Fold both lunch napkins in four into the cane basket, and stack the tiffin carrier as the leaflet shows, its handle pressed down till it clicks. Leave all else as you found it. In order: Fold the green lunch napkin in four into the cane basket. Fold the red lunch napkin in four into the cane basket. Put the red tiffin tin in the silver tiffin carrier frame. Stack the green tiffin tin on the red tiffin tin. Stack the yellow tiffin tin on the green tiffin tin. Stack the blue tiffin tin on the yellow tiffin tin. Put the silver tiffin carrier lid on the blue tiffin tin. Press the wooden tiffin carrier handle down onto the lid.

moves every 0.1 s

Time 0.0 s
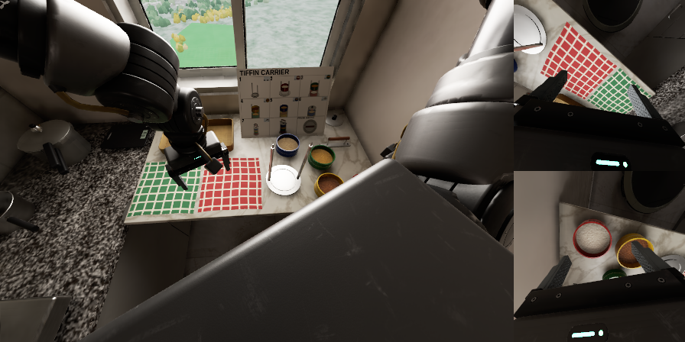C558 R601623323500600500413500450110e588495340 L465599310500600500413500451110e429487277

hold
B505500501
B517500503
B534500507
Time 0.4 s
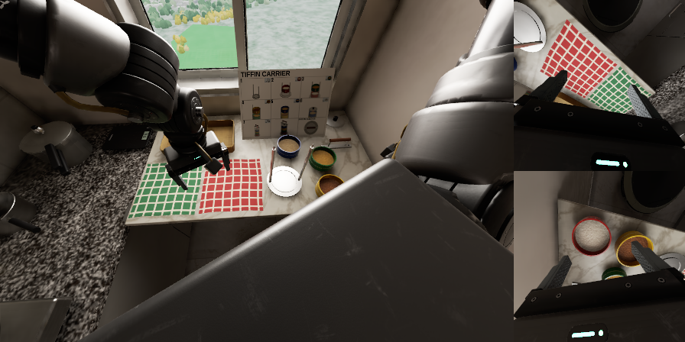C557 R601623324499600501413500451110e587495341 L464599311500600501413500451110e428487278

B547500510
B554501511
B554501511
L499500500 B546500509
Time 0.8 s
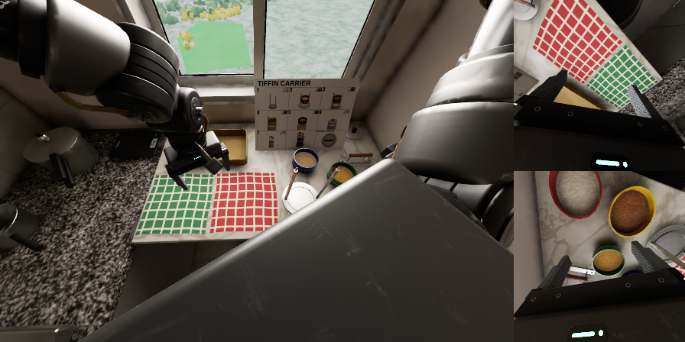C558 R602623323500600500413500451110e590495336 L465599309500600500413500451110e431486273

B532500505
B514500503
hold
hold
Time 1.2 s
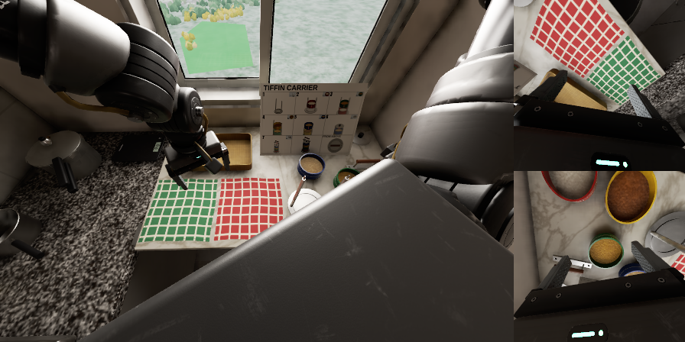C558 R601623323500600500413500451110e587495341 L465599310500600500413500451110e429487278

hold
hold
hold
R499499512504497499460e506494493 L499501501500477500460
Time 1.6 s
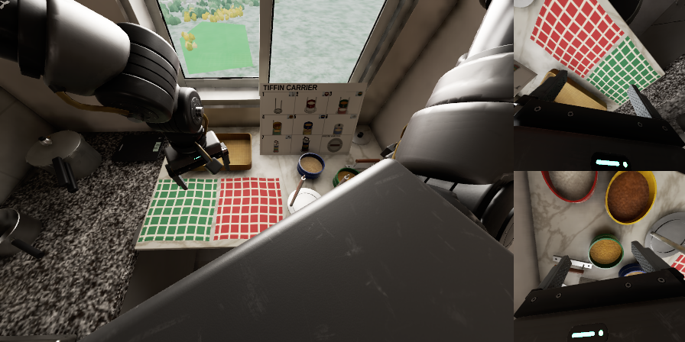C558 R602623323500600500413500450110e588495340 L465599310500600500414500449110e429486277

R499496520509493499460e514489484 L501499499500454500460
R498494529513490499460e522487477 L501499497500443500460
R497493535515489498460e522490478 L500499498500442500460
R496493539516488498460e516494485 L500500500500443500460
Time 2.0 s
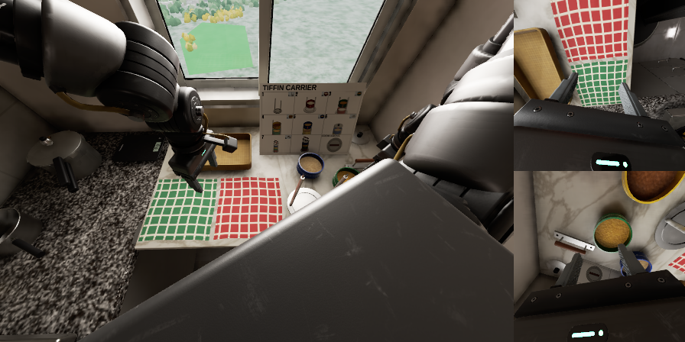C558 R600621337501598519421512440058e595490333 L465599310500600500476500403070e425489280

R494492540516488497464e511497490 L499501502500443500460
R491488538515487496500e506495491 L499500502500442500460
R488483534514487496500 L500500500500447500500
R485478530514487495500e508490484 L499501498500465500500
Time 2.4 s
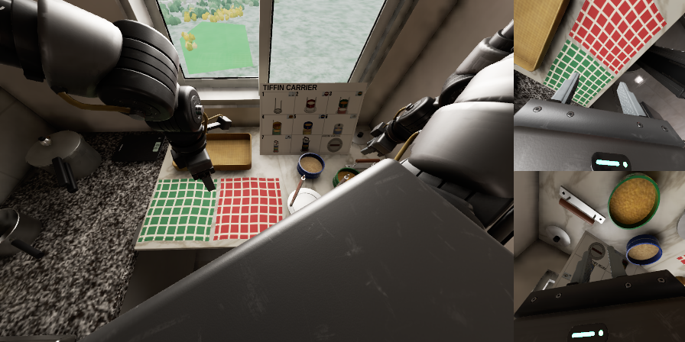C558 R597616352500592539434530431030e598488328 L465599310500600500551500414069e422492280

R482475529514487494500e515490478 L498502497500485500500
R480475528514487494500e517493478 L498502497500496500500
R480475529514487494500e517496480 L498503498500498500500
R478475528514486494500e517499482 L497504498500498500500
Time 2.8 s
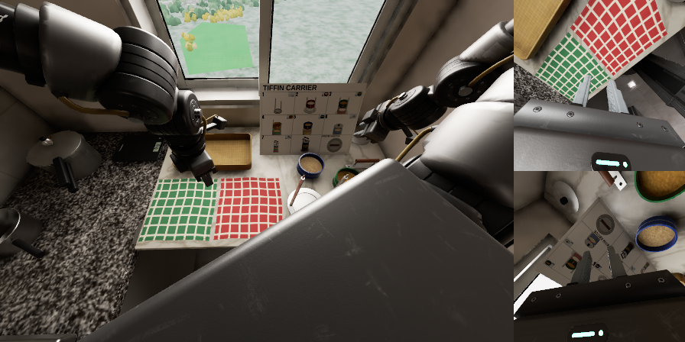C558 R589605364499583556451549428030e603485320 L464600309500600500558500418030e420494281

R474474526514486495500 L496505498500498500500
R470474523514486496500 L495505498500497500500
R468474522514486497500 L495505497500497500500
R466475521514486498500 L495505496500497500500
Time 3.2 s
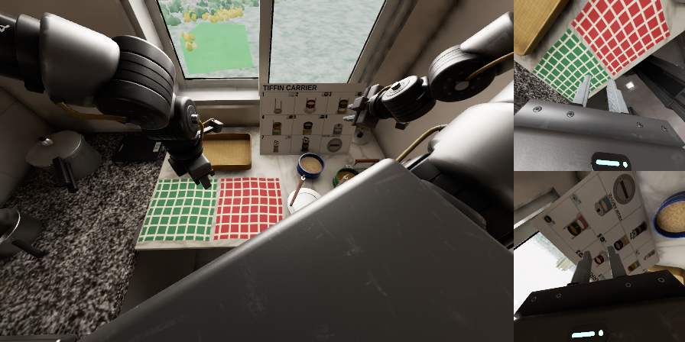C558 R577595374491570571469566431030e608486316 L462603308500600500561500421030e419495282

R466475520515487499500 L495506496500497500500
R467477520515488502500 L495507497500496500500
R467479520515488505500 L495507497500496501500
R468481519516489508500e539548496 L495507497500496501500
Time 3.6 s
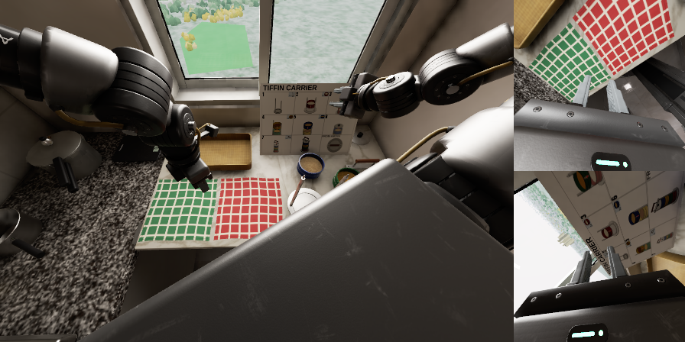C558 R563585382475553581478578442030e618495314 L460605307500600500565500424030e417497282

R469482518516490510500e538556498 L495506496500496500500
R471483518515491511500 L495506496500496500500
R473482518515493511500 L494506496500496500500
R476483516516495512500 L494507497500496500500
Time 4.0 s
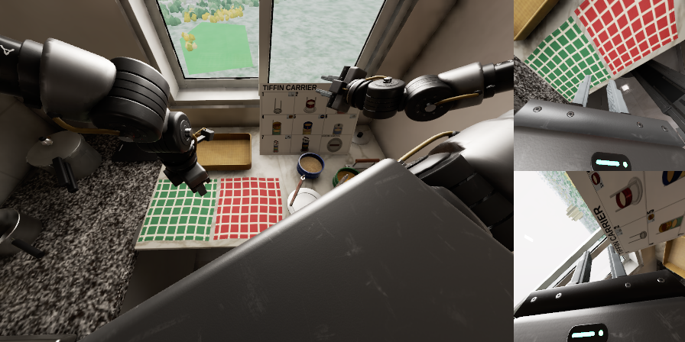C558 R551578389460530586471585457030e631517314 L458608305500600500569500428030e415498283

R480484515516496512500 L494507497500496500500
R483485515515497513500 L494507496500496500500
R485484515516498513500 L494507496500496500500
R484484513516499513500 L494507497500496500500
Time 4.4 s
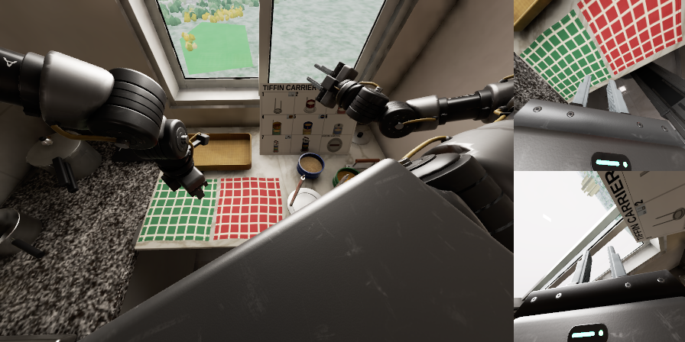C558 R544572395453503588457587475030e633541319 L455611304500600500573500432030e412500283

R484485512516499512500 L494507497500496500500
R483486511517500512500 L494506496500496500500
R481486509518501511500 L494506496500496500500
R480486506518502510500 L495507496500496500500
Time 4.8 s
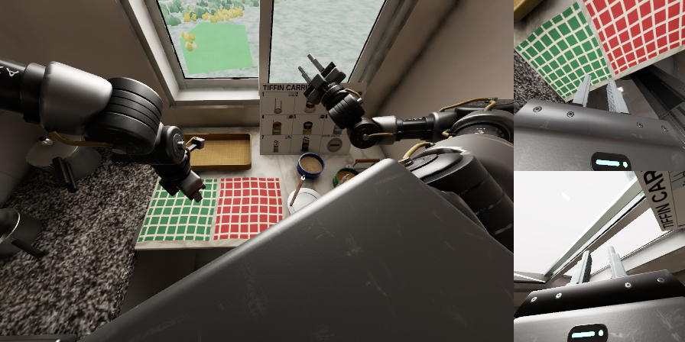C558 R537566400455474586443582495030e627566325 L453613303500600500577500436030e410502284

R477485504518501509500e471560509 L494507496500496500500
R472483500518499505500 L494507496500496500500
R467483495519497501500 L494506496500496500500
R464482491520495498500 L495506496500496500500e498502500
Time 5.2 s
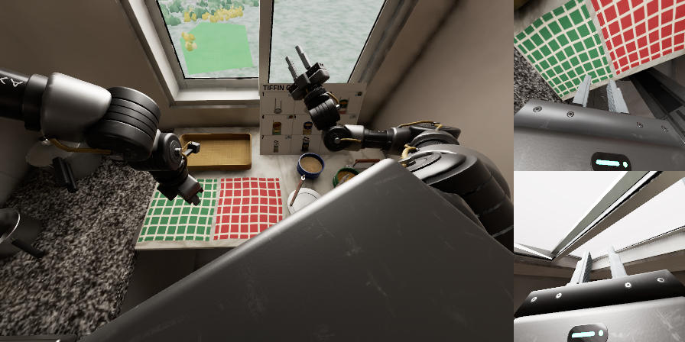C558 R525559399456450574439578515030e615586329 L451616301500600500581500441030e408505284

R463484488519494497500 L495507496500496500500
R464487486517492494500 L495507497500496500500
R465490484515491492500 L495507497500496500500
R467493482514490490500 L494506496500496500500
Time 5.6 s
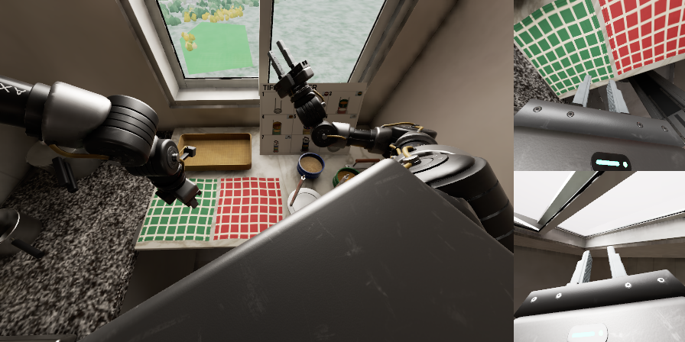C558 R510554394444439556443578527030e607592333 L449619300500600500584500446030e407506284

R468495481514489490500 L494506496500496500500
R469498481513488489500 L495506496500496500500
R471501481511488488500 L495507496500496500500
R474506482510487487500 L494507496500497500500
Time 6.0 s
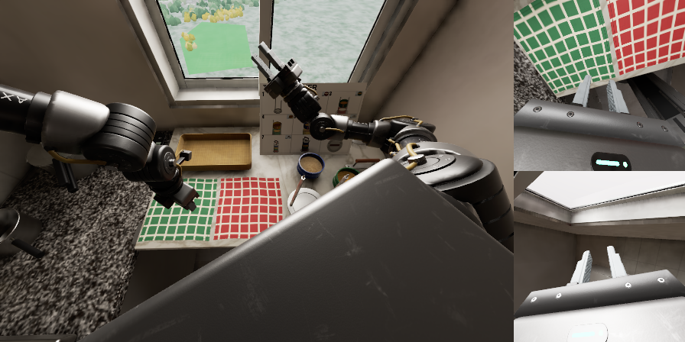C558 R497553386427441534451581533030e606589336 L447622298500600500587500451030e405508284

R475510482509487487500e501483509 L494507496500496500500
R476512482508487487500 L495506497500496500500
R476513482507486487500 L495506497500496500500
R475515484505485486500 L494507496500496500500
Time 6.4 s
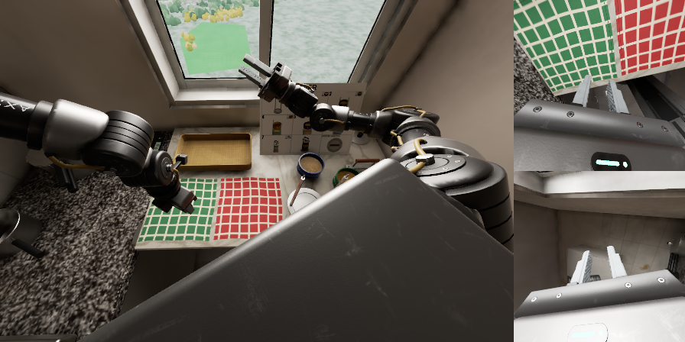C558 R487558379412453512459585533030e605583340 L444625297500600500590500456030e403511285

R473516485504485486500 L494507496500496500500
R470516485503485487500 L494506497500496500500
R467516485502485487500 L495506497500496500500
R464515486501485487500 L495507496500496500500
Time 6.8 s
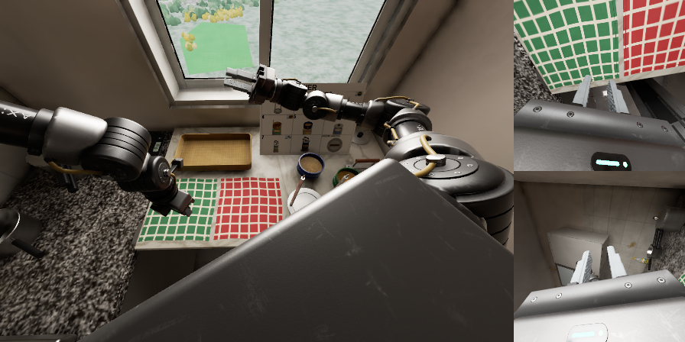C558 R474565373405470491469591529030e599580345 L442627296500600500592500461030e400513285

R461514487500485487500 L495507496500496500500
R458513487499485486500 L494506496500496500500
R455512487499485485500 L494506496500496500500e492509499
R454512487498486485500 L494507496500496500500e490513499
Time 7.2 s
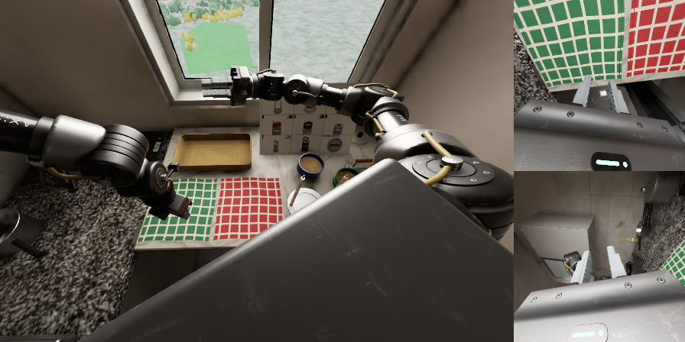C558 R457570367405488470482596522030e584577354 L440630294500600500594500466030e398516284

R454513487498488484500 L494507496500497500500e489514499
R456514488499489483500 L494507497500496500500
R460515490499491482500 L495507496500496500500
R464518493499493481500 L495506496500496500500
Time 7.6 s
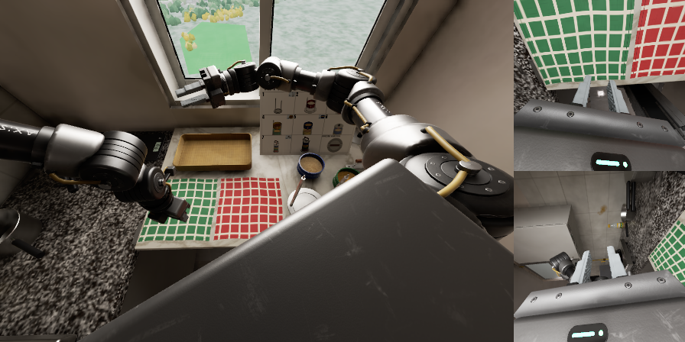C558 R439577363410510457502598518030e564569361 L438633293500600499596500472030e394521284

R468520494500494481500 L495506496500496500500
R472521497500496481500 L495507497500496500500
R475521498500497480500 L495507496500496500500e491512498
R479521499501499479500 L494506497500496500500e490514497
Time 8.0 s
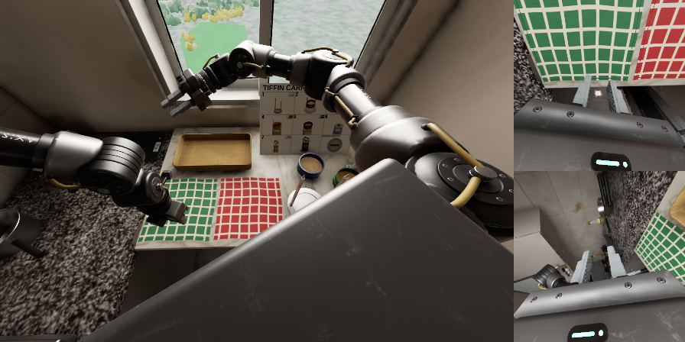C558 R428586362419534451528594518030e545559363 L435636291500600499597500477030e391524283

R483522500502500479500 L494506496500496500500e488514496
R486522500502502480500 L495506496501496500500e492511497
R488522499502502480500 L495507496500496500500e494509498
R490522498503503480500 L495507497500496501500e495507499
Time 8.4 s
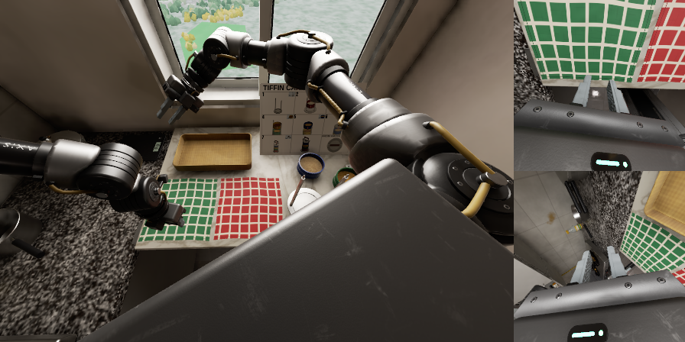C558 R422595362431556454554582520030e529549361 L433639290500600499599500483030e387529282

R491521497503504481500 L495506497500496500500e496506498
R492523493504504481500 L495507496500496500500e496506498
R493521491504504482500 L495506496500497500500e496506498
R496513493503503488500 L497504498500498500500
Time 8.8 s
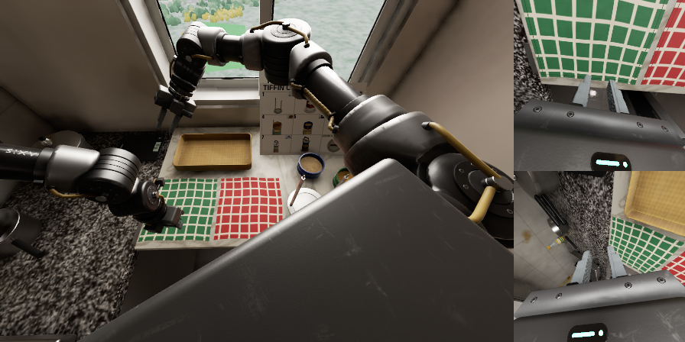C558 R419603359446574460574564519030e515543356 L431641289500600499599500488030e386531281

L499501499
hold
hold
hold
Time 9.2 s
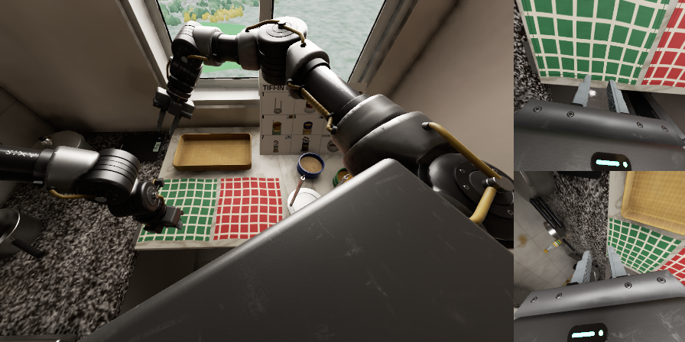C558 R419604359447575461575563519030e512542355 L431641288500600499599500488030e385532281

hold
hold
R499500498
L500500500
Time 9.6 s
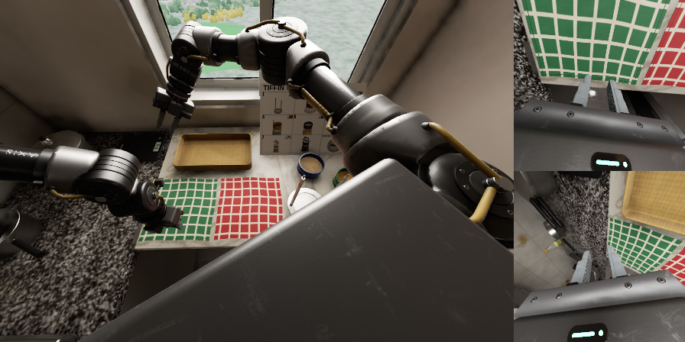C558 R419604358447576461575563519030e513542355 L431641289500600499599500488030e385532281

hold
R500500500
hold
R499506495501500496500 L499501499500499500500
R497517488503502489500 L497504498500498500500e494509497
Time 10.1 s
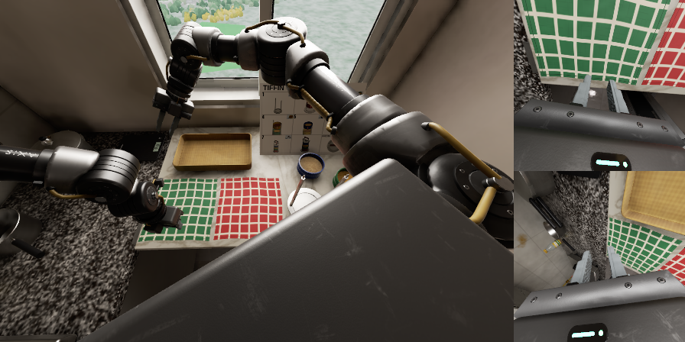C558 R419605358448577462577561519030e512542355 L431642288500600499599500489030e385532281

R496525481505504483500 L495506497500497500500e490513495
R496530478506506481500 L494507496500496500500e490514495
R498532476507506482500 L494506496501496500500e493510496
R503536475508506482500 L496505496500497500500e494509496
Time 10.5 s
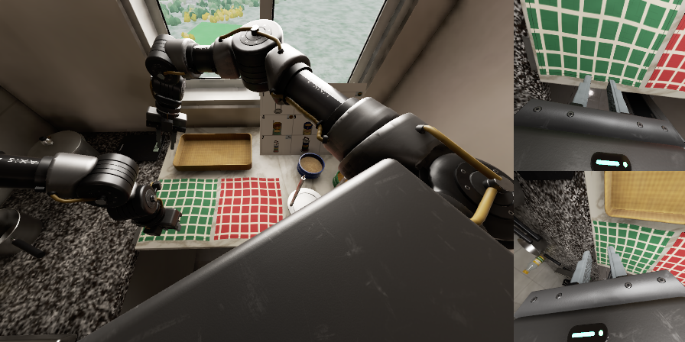C558 R417617350466590471590539517030e500542348 L429644287500600500600500494030e382537279

R507538477508507483500 L497504497500497500500e496505497
R509540478509508484500 L498504499500497500500e497504498
R512541482510508485500 L497504498
R515542486511509486500 L497504498500498500500
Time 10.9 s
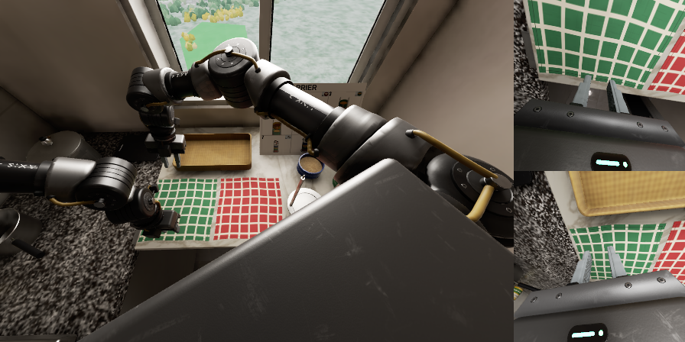C558 R421633341486598486598516511030e488547339 L427646286500600500600500497030e379539278

R515539490511509488500 L497503498500498500500
R514533492509508490500 L498502499
R510521496506506493500 L499501499500499500500
R505510498503503497500
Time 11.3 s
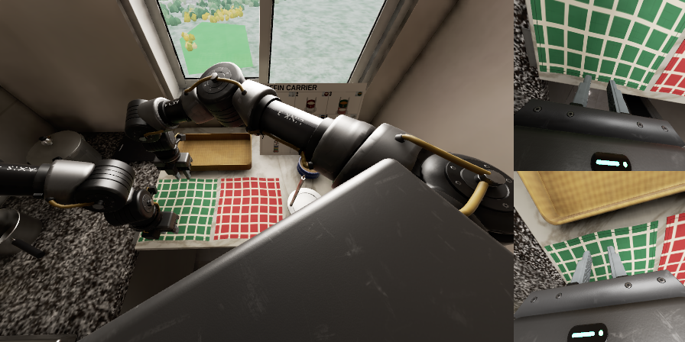C558 R426647337500600499600501500030e483554333 L426647286500600500600500500030e379540277

R502502500
hold
hold
hold
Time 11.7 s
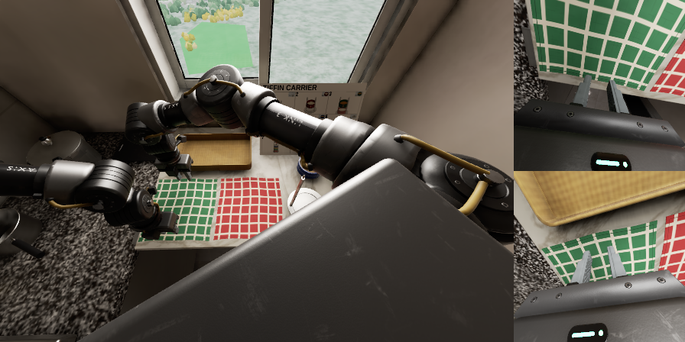C558 R426647337500600500600500500030e483555333 L426647286500600500600500500030e379540277

hold
R501500501
hold
hold
hold
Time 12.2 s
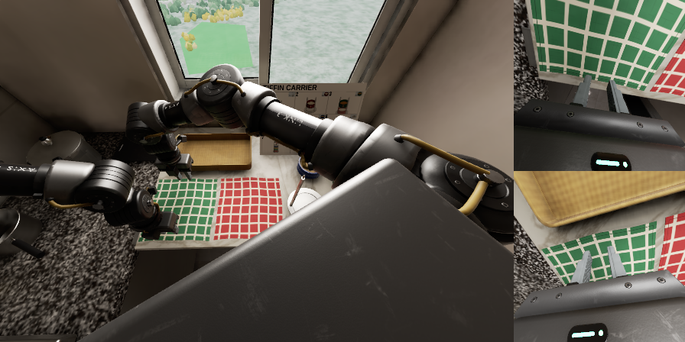C558 R427647338500600500600500500030e483555333 L426647286500600500600500500030e379540277

R500512500 L500512500
R500523500 L499524499
R500527500 L499528499e495535496
R499522501500500500495e495512492 L499523500500500501495e496533496
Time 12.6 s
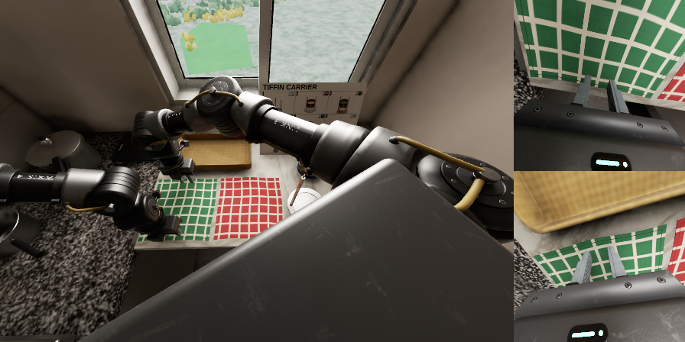C558 R427655338500600499600500500030e482559331 L426655285500600499600500500030e378547277

R500515500 L500514500e498519498
R499505500501500500495 L500506499e501506500
R501502499501500500495 L501502499501500500495e500501500
R501502499500500500500
